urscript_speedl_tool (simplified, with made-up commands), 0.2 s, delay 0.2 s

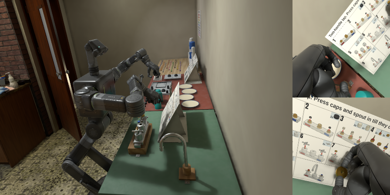R 1 553 1279, 9 96 27, 94 0 -33, 10, tips 17 29 107, 18 63 108, 6 45 62, -10 43 56, -22 41 51. L 13 457 1565, 0 100 -1, -86 0 51, 19, tips 17 -23 107, 17 -71 108, 7 -43 74, -10 -40 66, -21 -39 60. Base. Camera 747, -4 36 93, 99 11 0

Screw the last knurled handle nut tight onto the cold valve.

right: speedl(in_tool([0.002, -0.001, 0.001, 0.00, 0.00, 0.00]), a=5)
right: rq_move(255)
right: set_thumb([0.000, 0.000, 0.000])
right: set_index([0.000, 0.000, 0.000])
right: set_middle([0.000, 0.000, 0.000])
right: set_ring([0.000, 0.000, 0.000])
right: set_little([0.000, 0.000, 0.000])
left: speedl(in_tool([-0.003, 0.001, 0.001, 0.00, 0.00, 0.00]), a=5)
left: rq_move(204)
left: set_thumb([0.000, 0.000, 0.000])
left: set_index([0.000, 0.000, 0.000])
left: set_middle([0.000, 0.000, 0.000])
left: set_ring([0.000, 0.000, 0.000])
left: set_little([0.000, 0.000, 0.000])
set_base([-0.079, -0.263, 0.03])
